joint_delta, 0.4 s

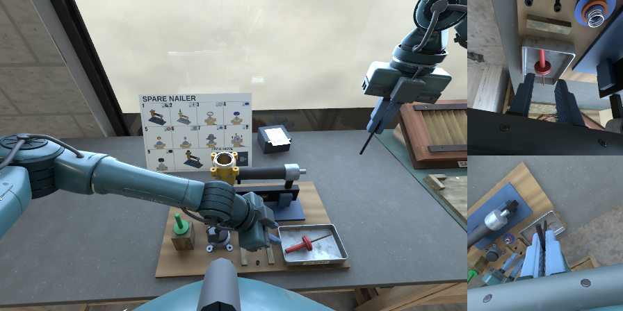R joints 114 61 -99 97 -76 101 -120, 452 -327 353, 0 1 -100, -39 -92 -1, 4. L joints 80 17 -108 111 -121 37 14, 339 -116 124, 6 -63 -78, 100 -1 9, 28. Torso joints 459. Base. Head -3 42. Camera 113 -4 593, 74 -4 -67, -5 -100 0

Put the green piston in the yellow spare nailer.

R501499501499501501500496 L699542465534840627125500 B500500500
